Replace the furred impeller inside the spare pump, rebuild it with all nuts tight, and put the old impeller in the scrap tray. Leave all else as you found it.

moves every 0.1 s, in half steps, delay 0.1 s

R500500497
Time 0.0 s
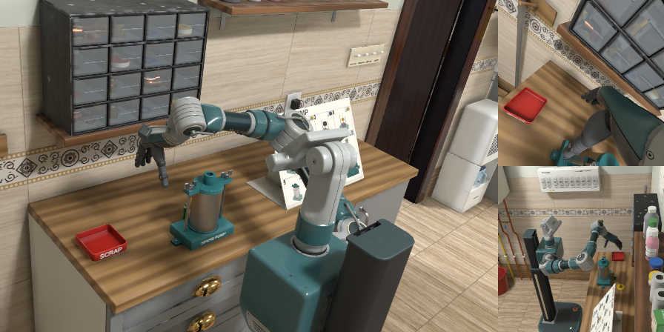C527 R459662538500600499433501574096t515488623i521606624m504606625r487607622l472604602e545632563

R500498497
R500492497e500494500
R500482497e500484500
R500474497e498476501
R500468497e498470501
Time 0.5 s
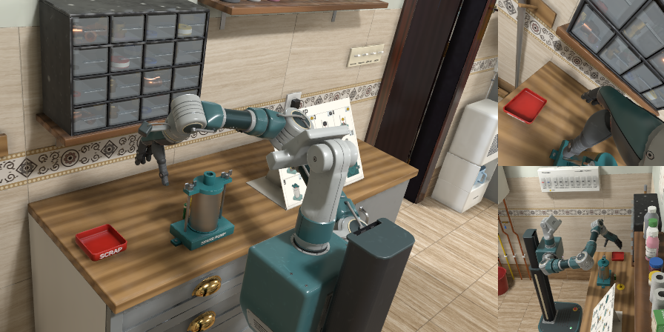C527 R459659538500600499433501574096t515488623i521606624m504606625r487607622l472604602e545631563

R500460497e498462501
R500452497e500454500
R499446496e499450498
R499440496e500448497
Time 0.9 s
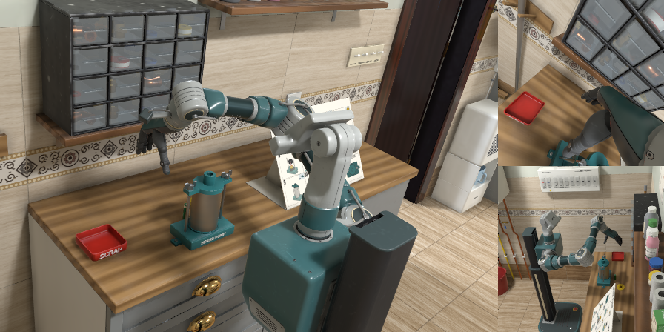C527 R459651538500600499433501574096t515488623i521606624m504606625r487607622l472604602e545623563

R500446497e499452498
R500450497e500454500
R500454497e498456501
R500452497e500454500
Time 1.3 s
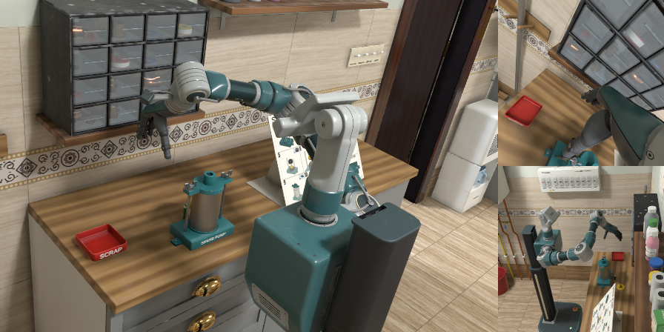C527 R459640538500600499433501574096t515488623i521606624m504606625r487607622l472604602e545613563

R500456497e498458501
R500456497e500458500
R499456496e500458500
R499456496e500458500
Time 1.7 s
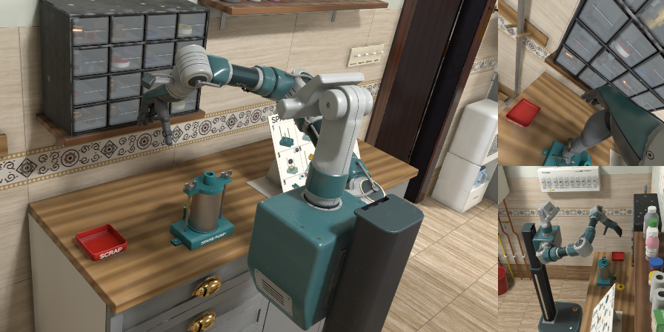C527 R459631538500600499433501574096t515488623i521606624m504606625r487607622l472604602e545604563

R499458496e498460501
R500456497e498458501
R500454497e500456500
R500454497e500458500
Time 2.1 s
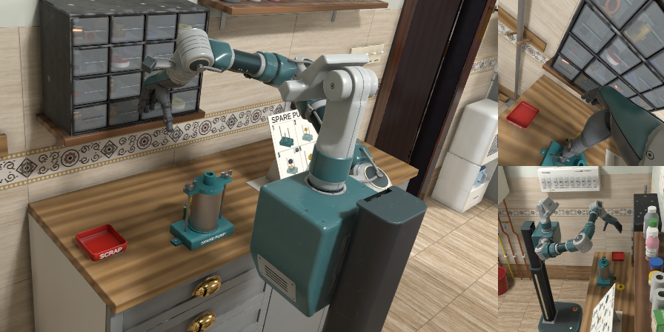C527 R459623538500600499433501574096t515488623i521606624m504606625r487607622l472604602e545595562

R500458497e500460500
R500458494e498460501
R500458494e498458501
R499454496e498456501
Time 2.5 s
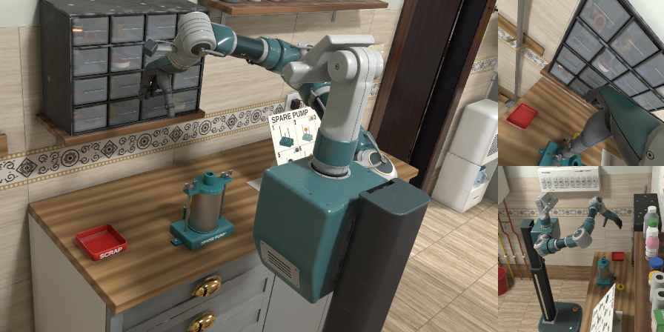C527 R459614538500600499433501574096t515488623i521606624m504606625r487607622l472604602e545586562

R500452497e500454500
R500454497e500456500
R500456497e500458500
R500458497e498460501
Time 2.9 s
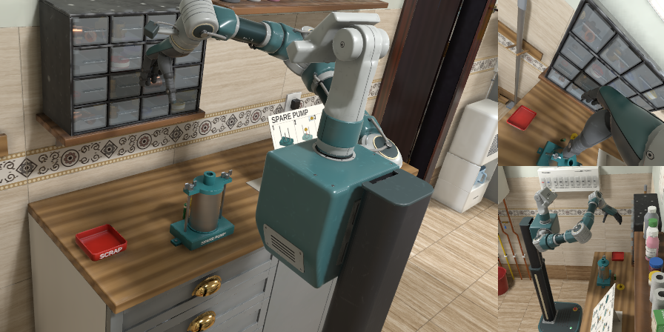C527 R459605538500600499433501574096t515488623i521606624m504606625r487607622l472604602e545577562

R500454497e498456501
R499452496e500454500
R499454496e500456500
R500456494e500458500
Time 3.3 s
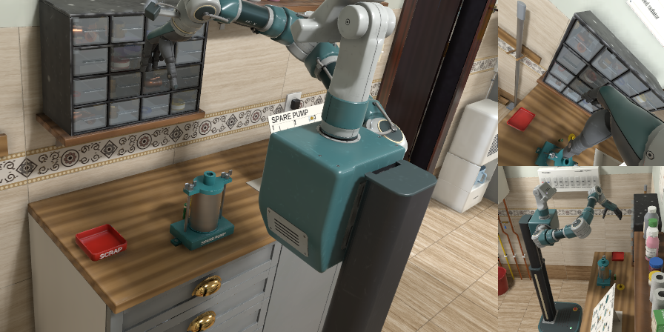C527 R459596538500600499433501574096t515488623i521606624m504606625r487607622l472604602e545568562

R502456496e498460501
R500456497e498458501
R500454497e498456501
R499456496e498456501
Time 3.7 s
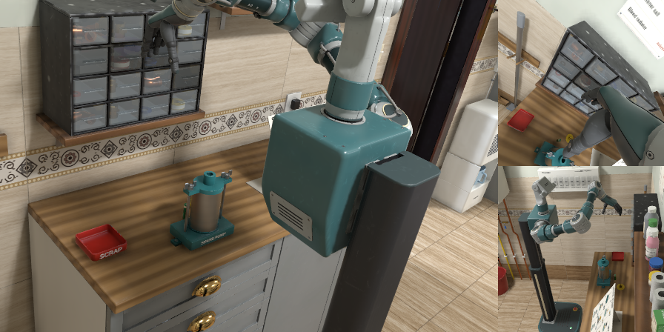C527 R459587538500600499433501574096t515488623i521606624m504606625r487607622l472604602e545560563

R499460496e500458503
R499470496e500464503
R500478497e500476503
R500486497e497488500
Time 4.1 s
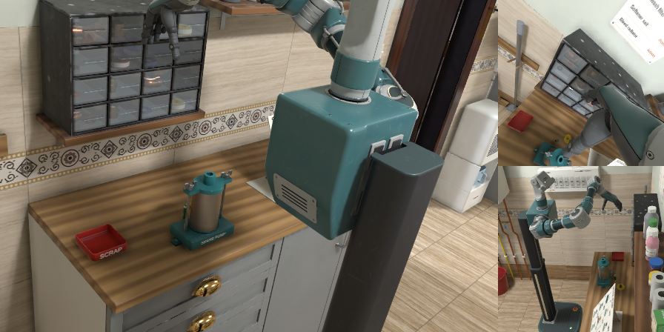C527 R459580538500600499433501574096t515488623i521606624m504606625r487607622l472604602e545551563

hold
hold
hold
B495502500
B483508501
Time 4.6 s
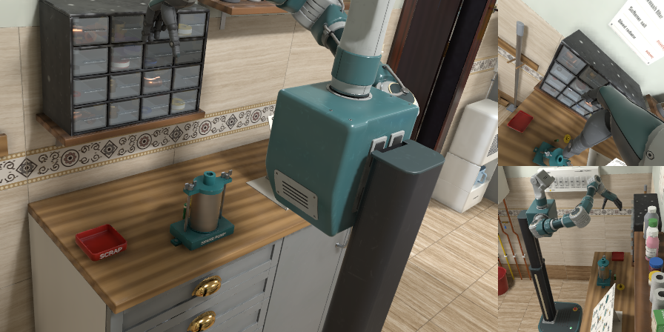C527 R459579538500600499433501574096t515488623i521606624m504606625r487607622l472604602e545549563

B468516501
B458522501
B456523501
B464519501
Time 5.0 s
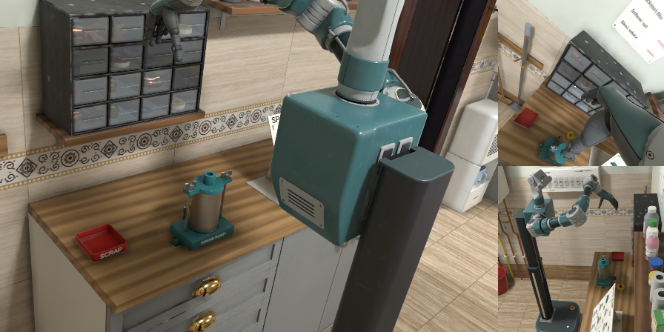C527 R461579527500600499433501574096t515488623i521606624m504606625r487607622l472604602e547549552

B479511501
hold
hold
hold
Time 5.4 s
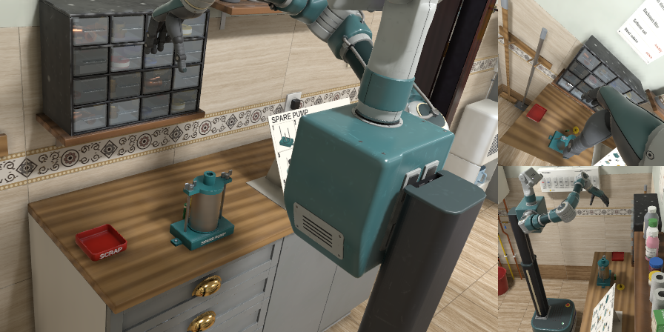C527 R464578513500600500433500574096t515488623i521606624m504606625r487607622l472604602e550549540

hold
hold
hold
hold
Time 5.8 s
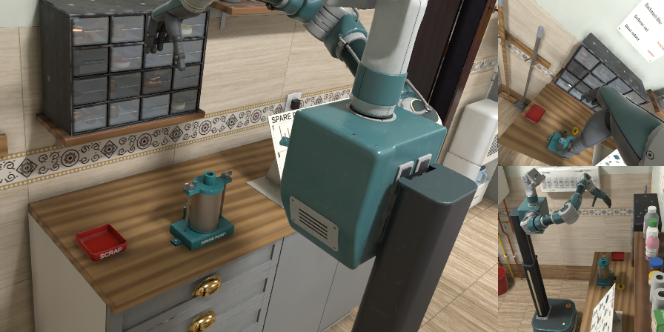C527 R464579516500600499433501574096t515488623i521606624m504606625r487607622l472604602e550549541

hold
hold
hold
hold
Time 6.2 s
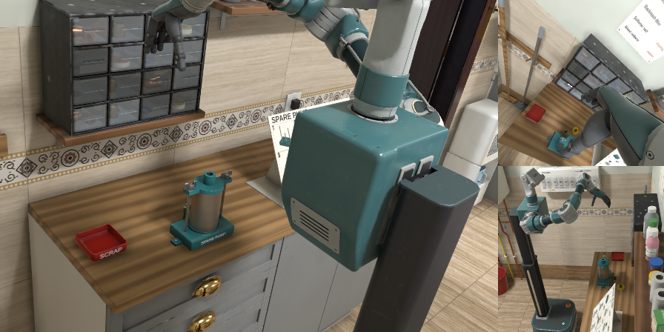C527 R464579516500600499433501574096t515488623i521606624m504606625r487607622l472604602e550549541

R501500492498500501500
R497506487494500502500
R493512485488498505500
R489518478482498507500e502518509
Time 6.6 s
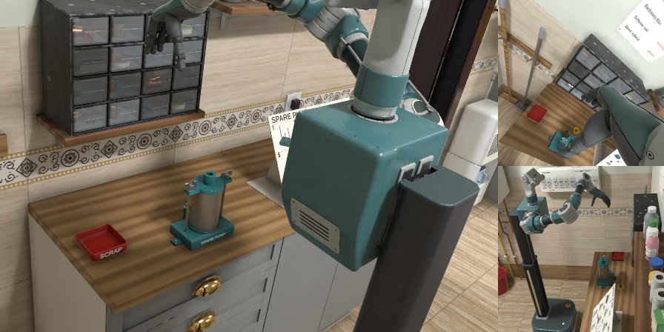C527 R464579515499600497433502574096t515488623i521606624m504606625r487607622l472604602e550550541

R488524471475498508500e505522512
R488528461468498511500e504528515
R484530453461498512500e505540519
R483530446452500514500e510544521
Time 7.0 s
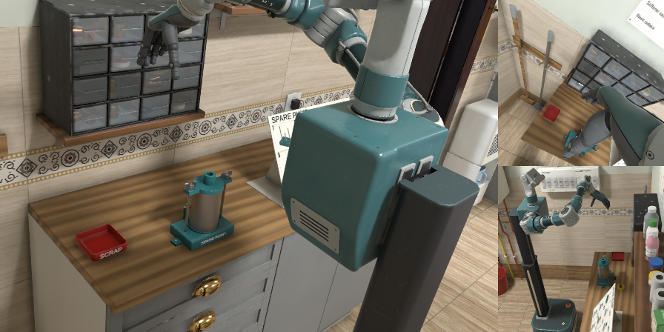C527 R461584509494598481432510572096t515488623i521606624m504606625r487607622l472604602e551554544

R485528442445502515500e512548521
R487520435438504516500e516552523
R490512432431506514500e516560523
R492504431424508512500e518564521
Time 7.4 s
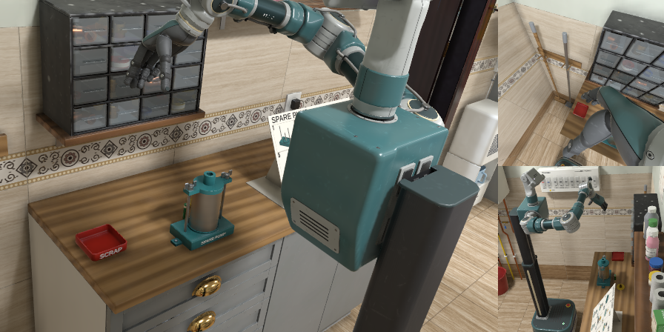C527 R458588497484584447430528566096t515488623i521606624m504606625r487607622l472604602e553563548

R494494437417512513500e522572520
R498482442410516511500e531578521
R501470455403518506500e534580519
R503458469398520502500e534578513
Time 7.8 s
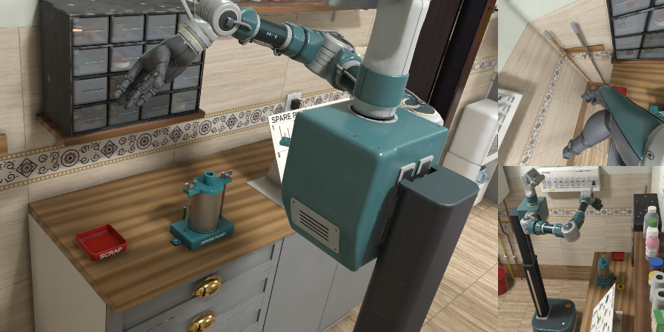C527 R456586484472541413431555548096t515488623i521606624m504606625r487607622l472604602e557576552

R504452489392522499500e540580511
R506450513387526496500e545580507
R508450538384526493500e551584504
R510454562380528491500e554582499
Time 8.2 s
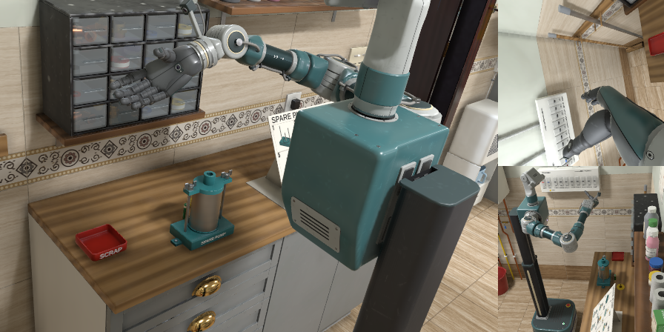C527 R456574482458474413436576509096t515488623i521606624m504606625r487607622l472604602e565591554

R514470585379528489500e557582494
R516488606378528488500
R522510623378530488500
R528534633378532488500
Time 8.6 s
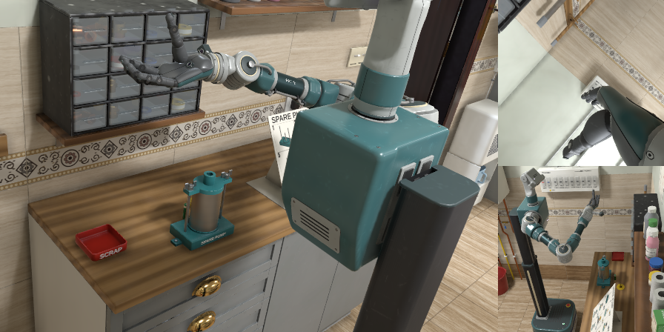C527 R458565501442425468437566459096t515488623i521606624m504606625r487607622l472604602e576605553

R538558638378534488500e567566477
R548584638380536491500e568560475
R561606632384538493500e569550473
R573624619388542495500e571544472
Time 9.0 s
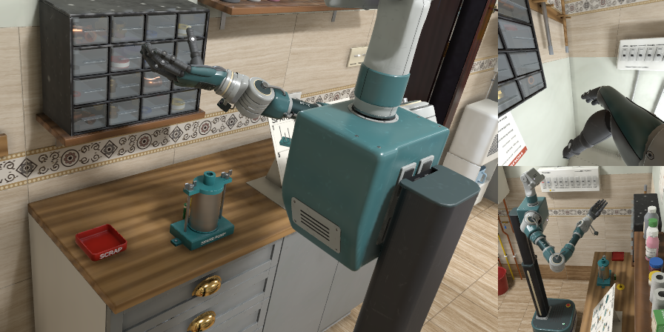C527 R465577532438436545428523435096t515488623i521606624m504606625r487607622l472604602e590617549

R585638604394546495500e571536472
R598646585401550494500e566528470
R608650566405552493500e565524472
R609640549405552499500e556518474
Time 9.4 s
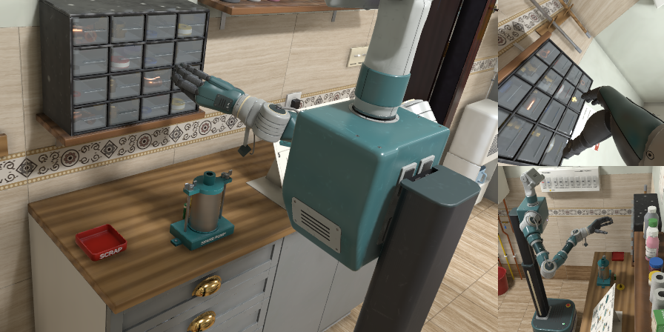C527 R483606556459491591411484458096t515488623i521606624m504606625r487607622l472604602e603625543

R591614533403550509500
R564578520408542517500
R538550505417536523500
R526536497426532523500
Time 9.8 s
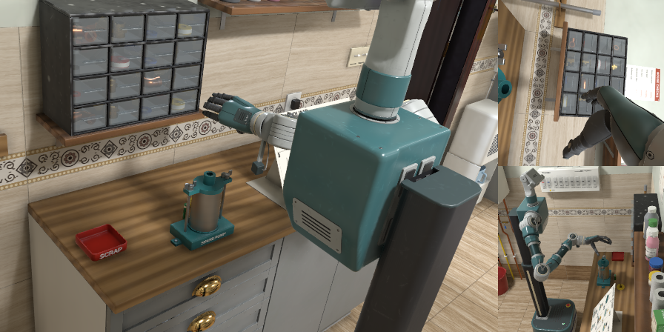C527 R503632563487550586406466505096t515488623i521606624m504606625r487607622l472604602e612628539

R522530489431530521500
R524528485437528519500
R523522481443526516500
R519518479449524514500e505502496
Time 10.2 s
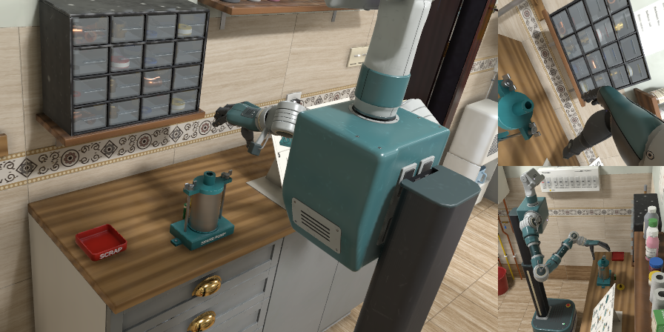C527 R508640561491583554417464542096t515488623i521606624m504606625r487607622l472604602e612631537

R516512479457522510500
R513510481462518508500
R510508481468516506500
R510504484475512505500
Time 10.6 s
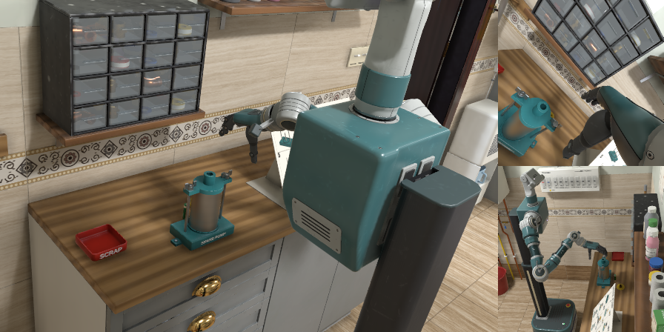C527 R512644556490596527428474564096t515488623i521606624m504606625r487607622l472604602e612632536

R507502486483510504500
R505502491488506502500
R502500493493504501500
hold
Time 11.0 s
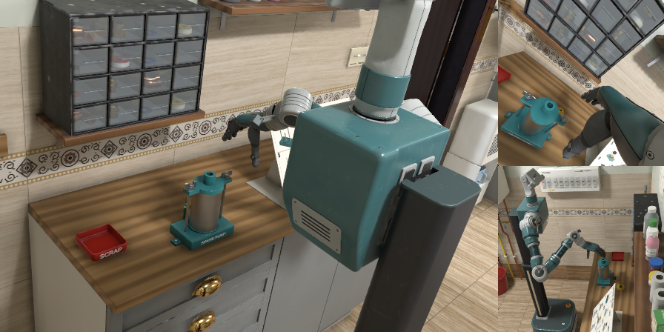C527 R513645553488598514433482572096t515488623i521606624m504606625r487607622l472604602e612633535

hold
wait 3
R500498494
hold
hold
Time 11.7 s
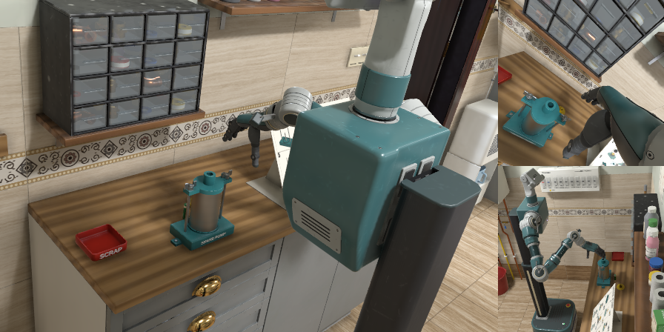C527 R513645553488599513434483573096t515488623i521606624m504606625r487607622l472604602e612633535

hold
hold
Ri499500500m500487500r500495501
Ri496500500m500461491r500472499l501485506
Ri495500500m501444468r501440477l505454502
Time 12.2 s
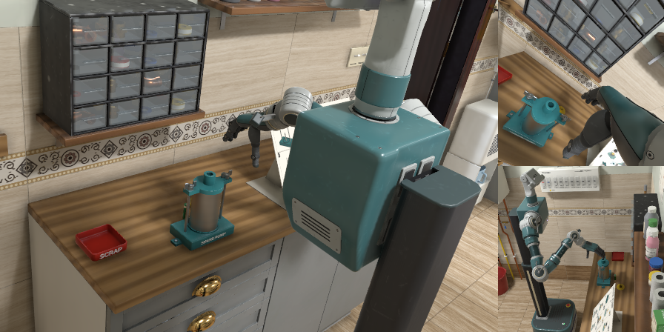C527 R514645553488599513434483573096t515488623i520606624m504598625r488603622l472604603e612633535

Ri496500500m502455454r502442452l507437477
Rm502478461r505468448l506454454
Rr502494469l504484460
Rr500500489l501499482
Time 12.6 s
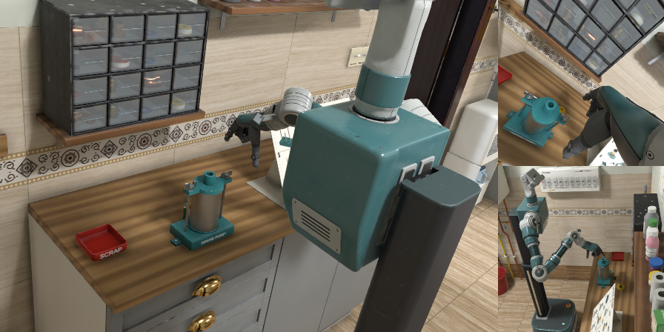C527 R514645553488599513434483573072t515488623i516605624m506544578r490540572l478537572e612633535

Rm500500498l500501494
R499504498499500498500t500504501i499491501r500500499l500500496
R497516503496500495500t500510501i499485501
R496534511492500491500t500511501i500485501
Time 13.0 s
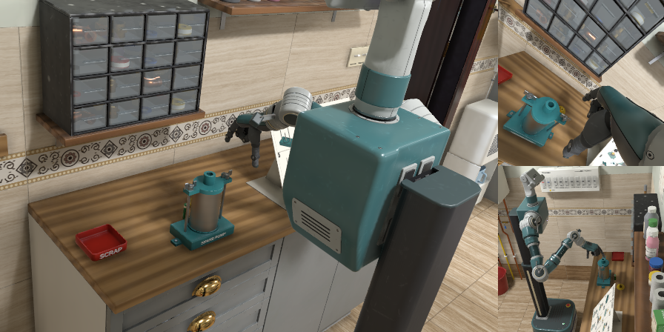C527 R514646553489599512434484573066t515490624i515599625m506544574r490540566l478539560e612633535

R493552519487500487500t500513500i500487500
R494560524486500486500t500512500i500487500
R494552518487500487500t500512500i500488500
R496536511492500491500t500513500i500495500
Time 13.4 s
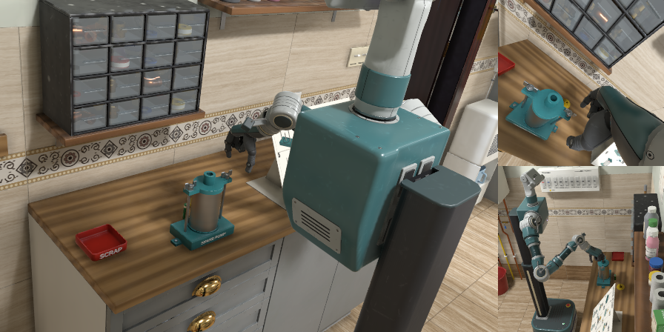C527 R513656557497600503433496574041t515506624i515581625m506544574r490540566l478539560e610635535

R498516504496500495500t500511500i500495500
Rt500508500i501490499m500500499r500500499l501500499
Rt500498500i500499500m499500500r499500500l501500500
Rt500501500i500501500m500500501
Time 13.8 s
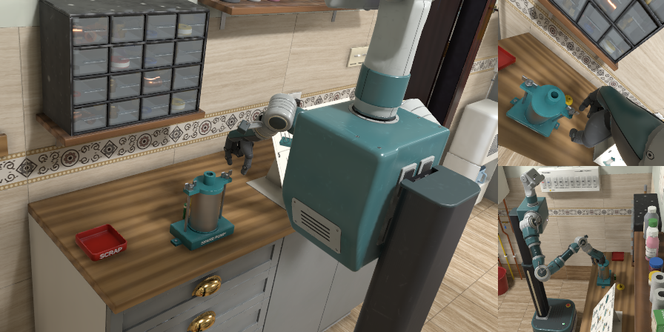C527 R513659558500600500433500574024t515519624i516571625m506544574r490540566l479539559e608635535

Rm500500501
hold
Rr501500500
Re495516488
R499498496e483542467
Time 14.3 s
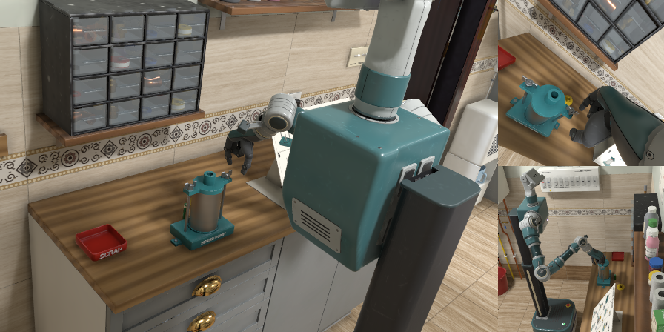C527 R513659558500600500433500574025t515519624i515574625m506543575r490540566l479539560e609635535

Re470560452
Re464564444
Re460560443
Re453556441
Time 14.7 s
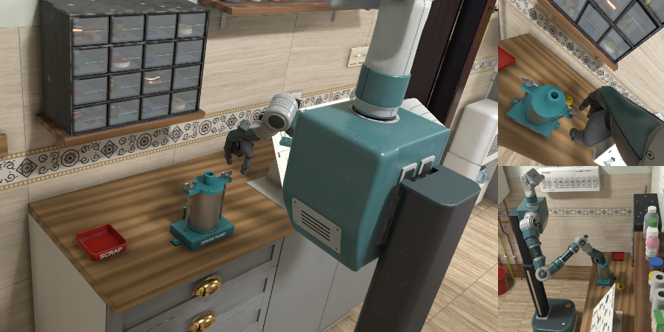C527 R512659558500600500433500574025t515519624i515574625m506543575r491540566l479539560e603645527

Re449552439
Re442548437
Re448538444
hold
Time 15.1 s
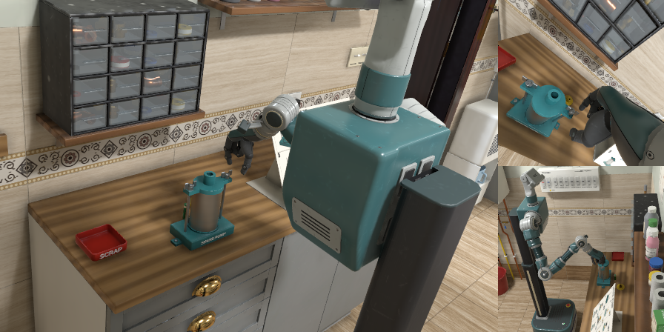C527 R513659558500600499433500574025t515519624i515574625m506543575r491540566l479539560e593656514

hold
hold
R489502499
R477506498
